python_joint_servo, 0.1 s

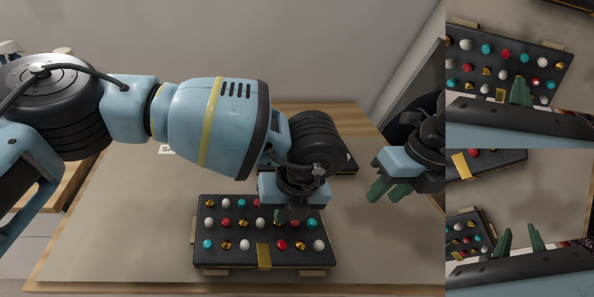R joints 101 69 -70 124 -90 99 -126, 402 -325 116, 0 0 -100, 1 -100 0, 34. L joints 122 -6 -99 92 -83 80 -83, 375 -118 78, 0 0 -100, -1 -100 0, 0. Torso joints 427. Base. Head 0 46. Camera 184 0 477, 70 0 -72, 0 -100 0
right.servo_j([1.765, 1.211, -1.224, 2.167, -1.562, 1.725, -2.205])
right.gripper.move(0.034)
left.servo_j([2.124, -0.109, -1.732, 1.606, -1.447, 1.392, -1.457])
left.gripper.move(0.000)
torso.move(0.427)
base.move(0.000, 0.000, 0.000)
head.move(0.000, 0.801)

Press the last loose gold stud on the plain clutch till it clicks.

left.servo_j([2.120, -0.110, -1.737, 1.605, -1.451, 1.388, -1.457])
